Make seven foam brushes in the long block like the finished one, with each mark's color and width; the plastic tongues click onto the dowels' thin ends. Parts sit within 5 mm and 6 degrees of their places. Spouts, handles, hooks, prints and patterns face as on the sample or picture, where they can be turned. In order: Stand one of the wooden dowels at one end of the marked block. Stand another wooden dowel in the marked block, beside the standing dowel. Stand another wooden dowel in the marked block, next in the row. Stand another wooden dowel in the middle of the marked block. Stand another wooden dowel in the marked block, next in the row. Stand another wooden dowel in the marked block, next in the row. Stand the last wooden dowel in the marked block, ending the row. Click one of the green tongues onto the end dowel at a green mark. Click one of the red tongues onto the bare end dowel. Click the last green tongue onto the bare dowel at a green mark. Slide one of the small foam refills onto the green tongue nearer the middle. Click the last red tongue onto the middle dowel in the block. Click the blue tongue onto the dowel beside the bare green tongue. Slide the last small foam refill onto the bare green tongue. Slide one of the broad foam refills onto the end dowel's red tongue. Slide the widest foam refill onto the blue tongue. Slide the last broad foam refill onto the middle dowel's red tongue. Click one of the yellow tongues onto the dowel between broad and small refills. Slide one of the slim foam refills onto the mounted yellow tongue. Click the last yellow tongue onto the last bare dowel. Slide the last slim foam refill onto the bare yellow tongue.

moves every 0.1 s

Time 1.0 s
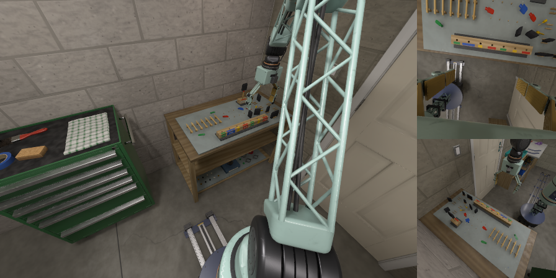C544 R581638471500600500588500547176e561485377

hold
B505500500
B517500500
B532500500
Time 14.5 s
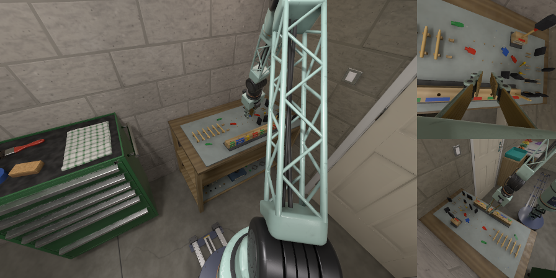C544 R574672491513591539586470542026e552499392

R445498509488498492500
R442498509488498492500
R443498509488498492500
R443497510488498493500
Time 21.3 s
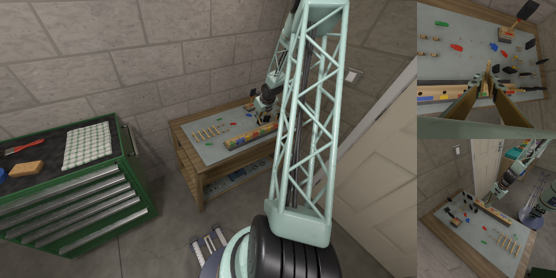C544 R594674490507586551591474531009e568500390

R546501496517502511500
R543502496516502512500
R539503497516502512500
R533504498517501513500
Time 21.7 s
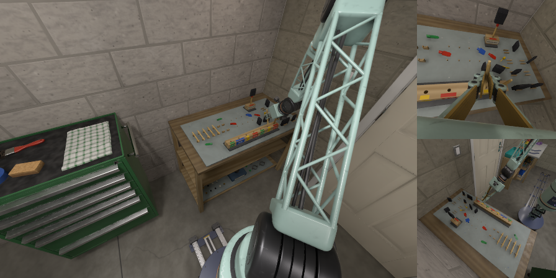C544 R611674488496573569596484523009e591505386

R525508498517500513500
R514512500516499513500
R505512501515498513500
R501511501512498510500
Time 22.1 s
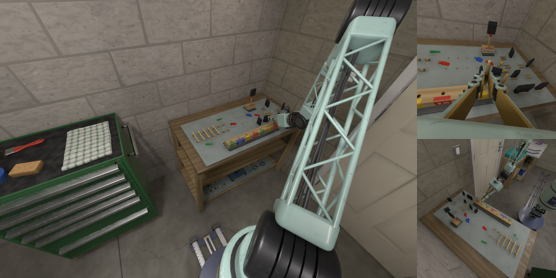C544 R616678488485557581598496522009e609518386

R501508501508498507500
hold
hold
hold
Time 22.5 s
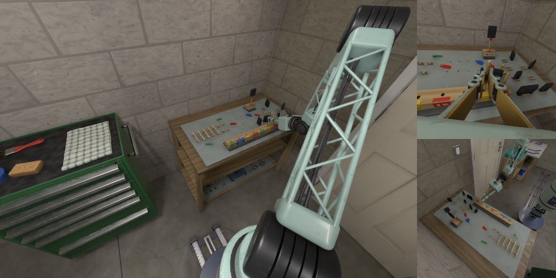C544 R616680488480550584597500523009e615525387

hold
hold
hold
R500503500
R499506500
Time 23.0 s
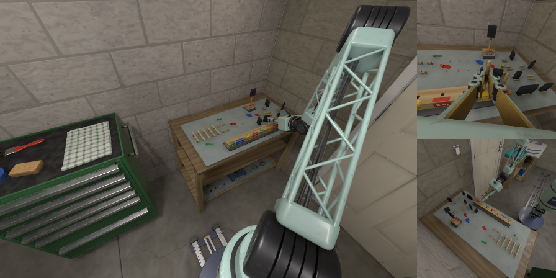C544 R616680488480550584597500523009e614525388

R499508500500500499500
R500510500
R500514499
R500519500
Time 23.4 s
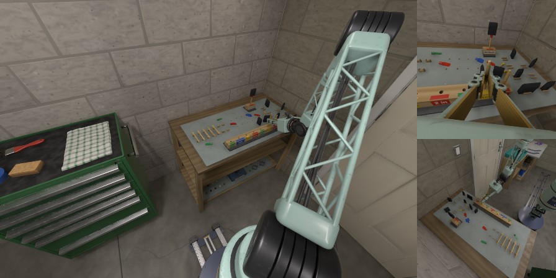C544 R616683488480550584597499523009e615529389

R500519500501501500500
R500517500
R500511500
R500506500
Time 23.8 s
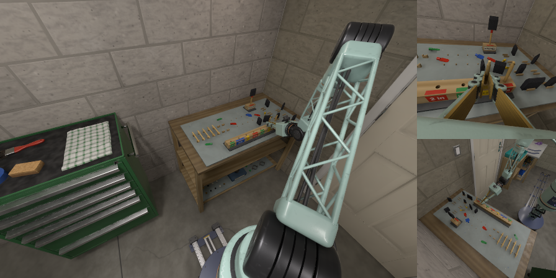C544 R616691488481549585597499523009e617535392

hold
R500501500
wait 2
R500500500500500500516
hold
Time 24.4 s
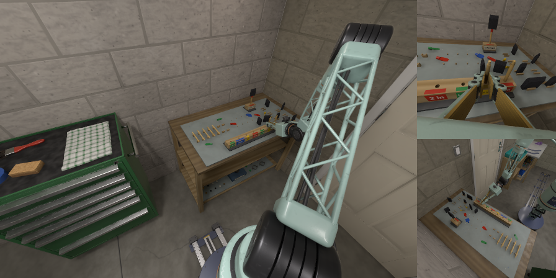C544 R616692488481550585597499523009e617536392

hold
hold
hold
hold
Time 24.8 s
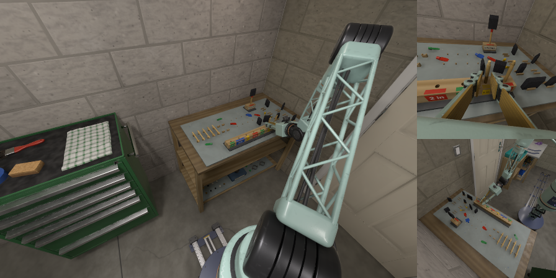C544 R616692488481550585597499523026e617536392

R501499499
R501496496
R502491491499500500500
R503485485498500499500
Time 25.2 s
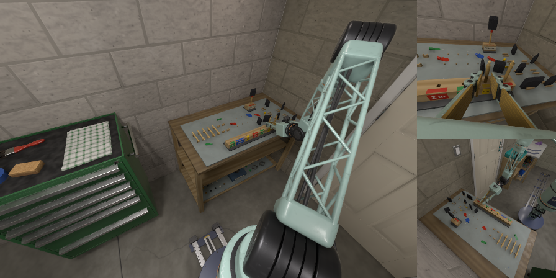C544 R616691487481550585597499522026e617533391

R503482478494501496500
R502481473488502493500
R497481472484502491500
R491481475482501489500
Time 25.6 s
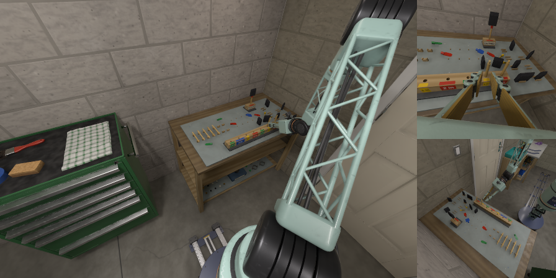C544 R617682476488562578598494521026e611516384

R482483482482500488500
R471483490482498488500
R461484498482497488500
R453483504482496487500
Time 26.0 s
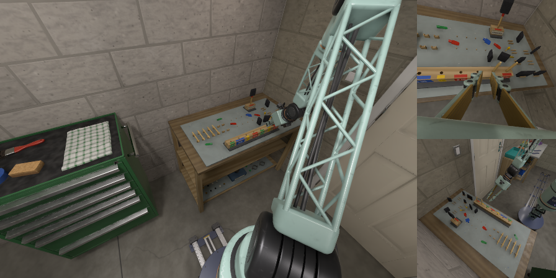C544 R606675471498579561595483526026e590498381

R448483508482495487500
R445483509482495487500
R445482510483496487500
R443482510484496488500
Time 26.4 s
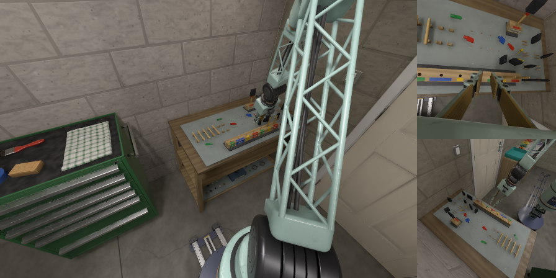C544 R585668474510591540589474537026e563490381

R444482510485496489500
R443483510485497490500
R444483510485498491500
R444483510485499492500
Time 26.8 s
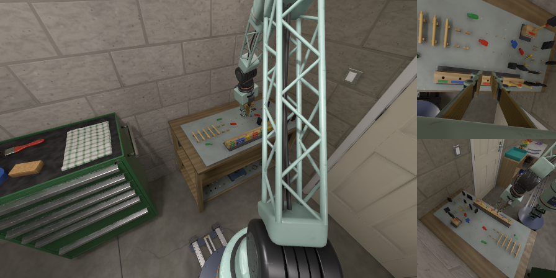C544 R561661478522595521583471547026e541490384

R445483510486499493500
R444483510486500494500
R446486510485501495500
R449492511485501495500
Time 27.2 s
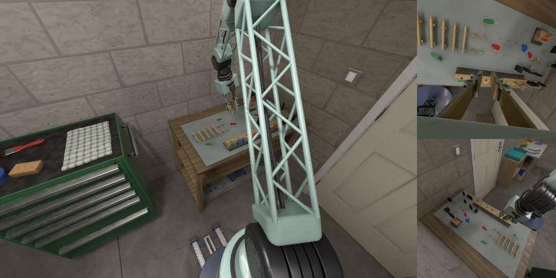C544 R538653482531595500580474553026e523498391

R456501511485502496500
R462509511484504498500
R469517511484505499500
R476522511486504500500
